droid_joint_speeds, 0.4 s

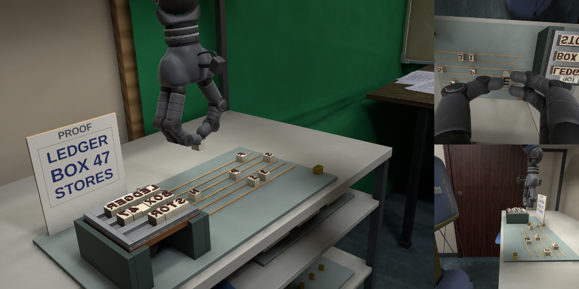R joints 127 23 -120 104 -72 32 69, 726 -91 148, -6 -4 -100, -13 99 -3, 9, tips 0 -16 159, 15 15 161, -15 15 161. Torso joints 554. Base. Camera 125 316 421, 74 -56 -37, -62 -79 -5

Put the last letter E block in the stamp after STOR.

[0.14, -0.26, 0.07, 0.06, 0.12, 0.26, 0.34, 1.00, 0.000, 0.000, 0.000, 0.000, 0.000, 0.000, 0.000, 0.000, 0.000, 0.000, 0.000, 0.000, 0.000]
